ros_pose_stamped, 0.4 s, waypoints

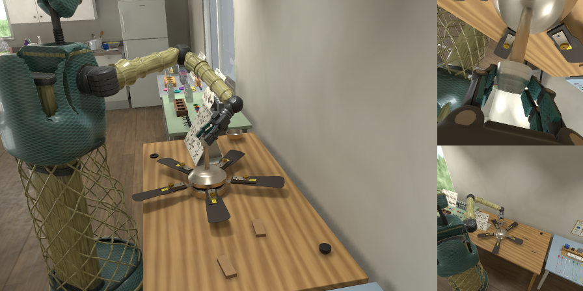R 236 -652 1050, -74 36 -56, -44 -90 1, 56. Base. Camera -1208 -1509 1708, 81 44 -39, 46 -89 -4
pose: {position: {x: 0.2356, y: -0.6517, z: 1.0502}, orientation: {x: -0.861, y: 0.201, z: 0.455, w: 0.104}}
gripper: {position: 0.0564}
base: {forward: 0.0000, left: 0.0000, turn_left: 0.000}

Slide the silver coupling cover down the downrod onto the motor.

pose: {position: {x: 0.2349, y: -0.6517, z: 0.9802}, orientation: {x: -0.861, y: 0.201, z: 0.456, w: 0.104}}
gripper: {position: 0.0475}
